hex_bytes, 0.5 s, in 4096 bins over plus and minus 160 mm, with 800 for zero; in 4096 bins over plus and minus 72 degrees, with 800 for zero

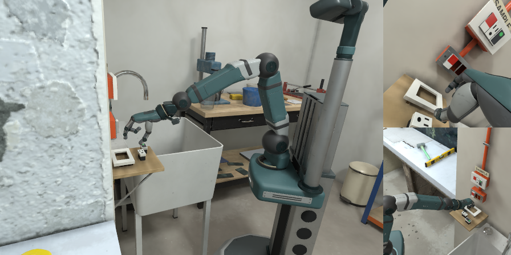R -202 356 852, -37 93 -7, -91 -38 -15, 28, tips 15 17 124, 15 77 126, 6 44 74. Base. Camera 437, 2 33 94, 100 -6 0

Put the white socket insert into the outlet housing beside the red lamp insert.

86365278C7F37A675FC7F8018217FA8087C17FA800800800800800800
